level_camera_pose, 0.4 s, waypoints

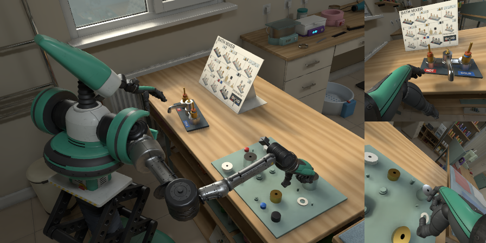R 323 853 767, -1 100 0, 91 1 42, 29, tips 16 16 107, 16 77 107, 7 43 75, -10 40 66, -21 39 60. L -217 854 1362, 36 89 -29, -70 5 -72, 96, tips 15 12 123, 21 -106 124, 4 -106 125, -13 -107 122, -28 -104 102. Base. Camera 927, -6 58 81, 100 10 0
R581713442499600500591501542029t500500500i500500500m500500500r500500500l500500500 L446713591536589471430505428096t500500500i500500500m500500500r500500500l500500500 B500500500

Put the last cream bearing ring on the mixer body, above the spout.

R587722433500600500593500537029t500500499
